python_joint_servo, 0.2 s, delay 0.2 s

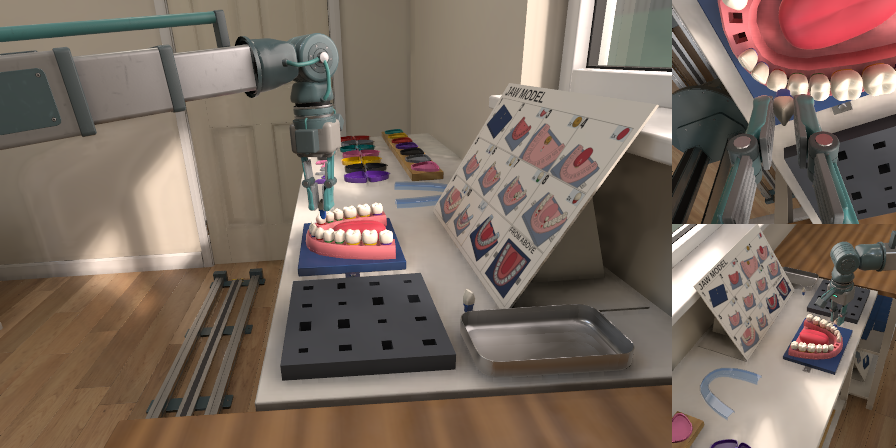R joints 59 93 88 88 -1 -94 141, 378 -543 108, -2 0 -100, -34 -94 1, 13. Torso joints 610. Base. Camera -336 -573 338, 93 1 -36, -1 -100 -6
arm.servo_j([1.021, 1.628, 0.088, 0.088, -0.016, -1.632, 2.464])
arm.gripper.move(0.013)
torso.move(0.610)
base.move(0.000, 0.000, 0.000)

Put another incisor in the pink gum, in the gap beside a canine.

arm.servo_j([0.934, 1.577, 0.097, 0.097, -0.012, -1.585, 2.629])
arm.gripper.move(0.000)
